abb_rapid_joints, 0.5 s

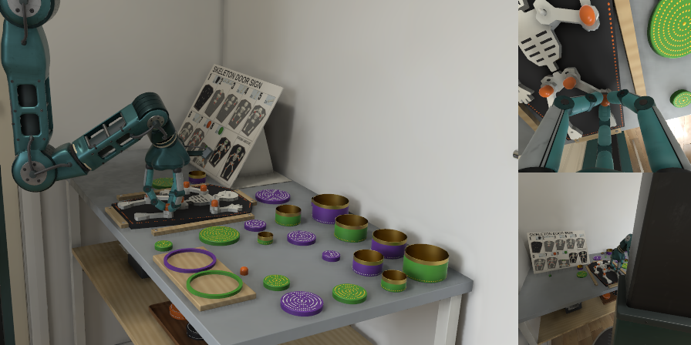R joints -14 -7 131 35 -99 132, 322 124 42, 2 1 -100, -26 -97 -1, 9, tips 0 -12 151, 12 7 151, -12 7 151. Torso joints 642. Base. Camera 658 -1321 593, -9 95 -30, 99 10 4
MoveAbsJ [-14.0,-7.0,131.2,34.8,-99.2,132.3], vmax, fine, tool0;
g_MoveTo 9.3;
Set_thumb [0.0,-11.9,151.1];
Set_index [11.5,6.7,151.2];
Set_middle [-11.9,6.8,150.9];
Set_torso [641.6];
Set_base [0.0,0.0,0.0];

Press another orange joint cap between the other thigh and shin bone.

MoveAbsJ [-13.9,-6.3,132.7,34.9,-101.7,133.8], vmax, fine, tool0;
g_MoveTo 0.0;
Set_thumb [0.0,-12.9,150.8];
Set_index [11.5,6.7,152.0];
Set_middle [-11.8,6.8,151.7];
Set_torso [640.5];
